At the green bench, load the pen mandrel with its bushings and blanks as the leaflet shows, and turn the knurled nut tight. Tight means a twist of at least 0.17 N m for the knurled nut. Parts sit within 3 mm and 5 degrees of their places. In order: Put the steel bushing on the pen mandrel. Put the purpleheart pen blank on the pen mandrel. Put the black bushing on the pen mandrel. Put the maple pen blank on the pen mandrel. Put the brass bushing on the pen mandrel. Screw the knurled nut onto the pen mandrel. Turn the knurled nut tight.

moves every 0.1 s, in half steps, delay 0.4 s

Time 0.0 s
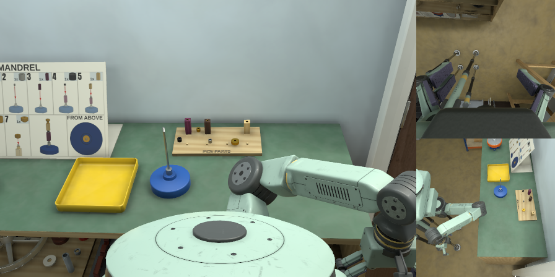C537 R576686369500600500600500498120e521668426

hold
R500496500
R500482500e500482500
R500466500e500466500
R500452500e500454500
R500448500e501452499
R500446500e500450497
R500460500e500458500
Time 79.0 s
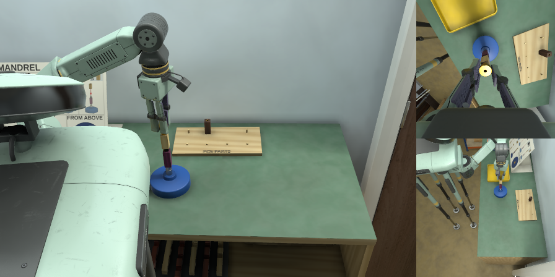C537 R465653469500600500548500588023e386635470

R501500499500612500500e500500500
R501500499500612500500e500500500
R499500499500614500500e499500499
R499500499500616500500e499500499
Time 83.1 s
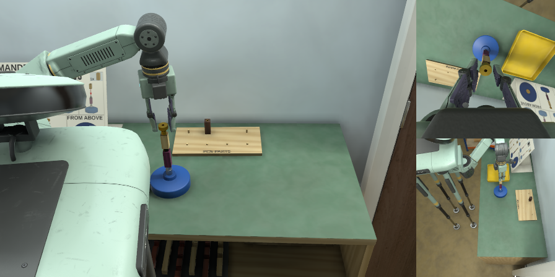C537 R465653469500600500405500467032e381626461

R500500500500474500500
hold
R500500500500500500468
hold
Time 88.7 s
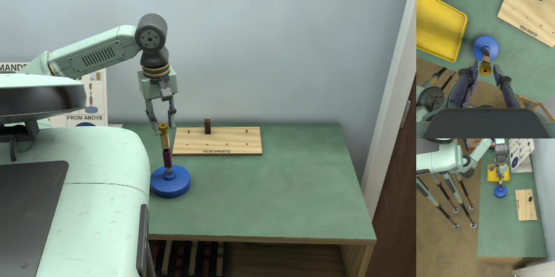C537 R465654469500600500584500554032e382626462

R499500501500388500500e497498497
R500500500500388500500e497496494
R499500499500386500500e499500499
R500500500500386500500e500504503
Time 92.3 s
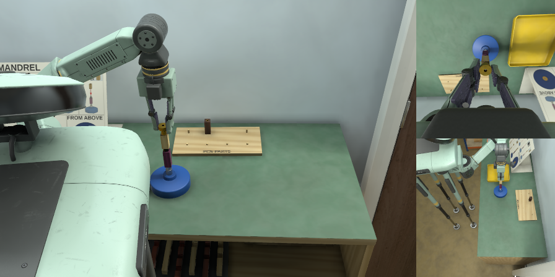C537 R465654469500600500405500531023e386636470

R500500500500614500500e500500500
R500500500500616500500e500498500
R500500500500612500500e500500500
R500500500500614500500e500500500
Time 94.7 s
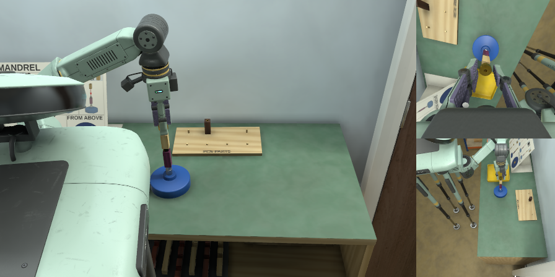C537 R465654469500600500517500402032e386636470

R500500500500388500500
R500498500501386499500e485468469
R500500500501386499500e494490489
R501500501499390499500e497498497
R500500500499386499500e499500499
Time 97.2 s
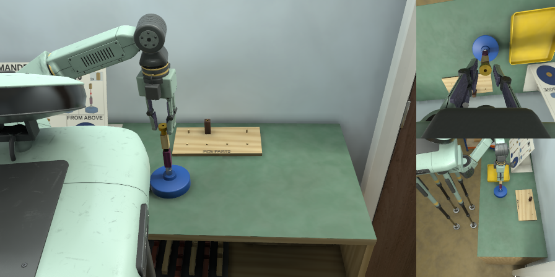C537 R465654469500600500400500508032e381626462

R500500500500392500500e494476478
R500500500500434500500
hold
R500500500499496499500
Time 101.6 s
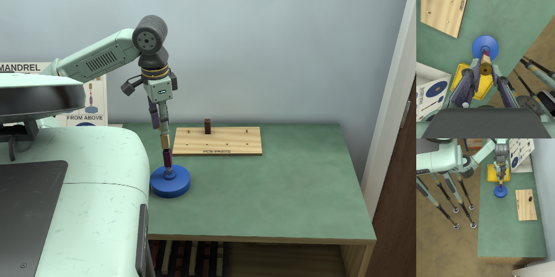C537 R465655469500600500529500404024e385637471

hold
hold
hold
R500494500500498500511e494488492
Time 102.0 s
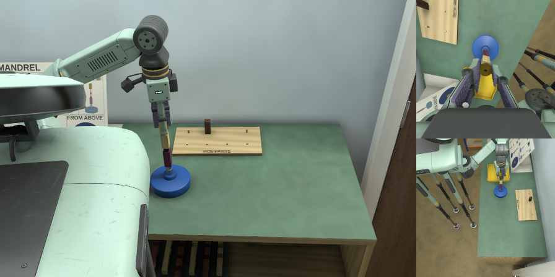C537 R465655469500600500518500402023e386637472

R500484500e494478486
R500474497500500500521e498474484
R501472496e502474486
R508476483500500500520e507474487
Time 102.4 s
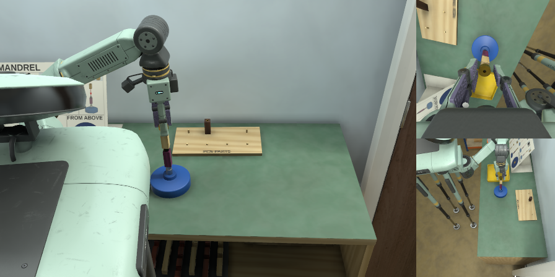C537 R465655469500600500517500401034e386637472

R516484463
R528492441500500500523e528488505
R536496424e543492513
R540500417500500500525e545484507
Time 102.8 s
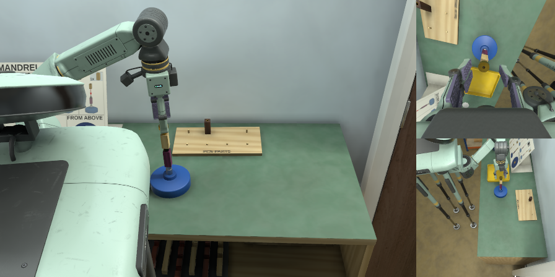C537 R466650468500600500518500402059e386632469

R535500423e548488510
R524500443e544500514
R512500473e526506511
R503502494
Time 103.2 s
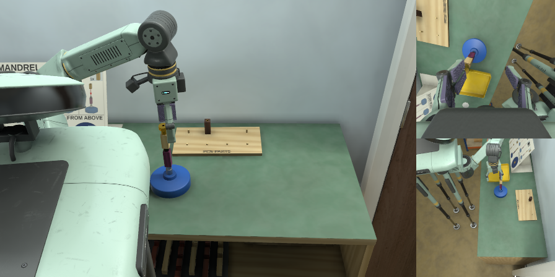C537 R472648454500600500517500402087e392629469

hold
hold
hold
hold
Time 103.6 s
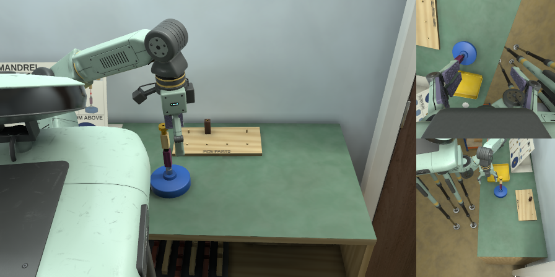C537 R476648445500600500518500402100e400628471

hold
hold
hold
hold
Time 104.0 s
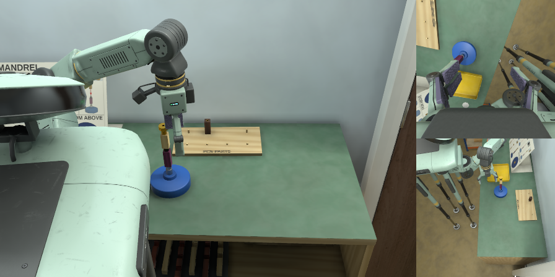C537 R476648445500600500518500402100e400628471

hold
hold
hold
hold
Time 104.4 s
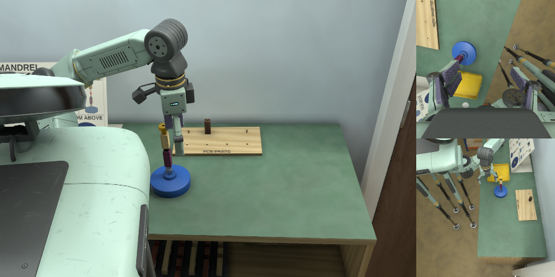C537 R476648445500600500518500402100e400628471

done
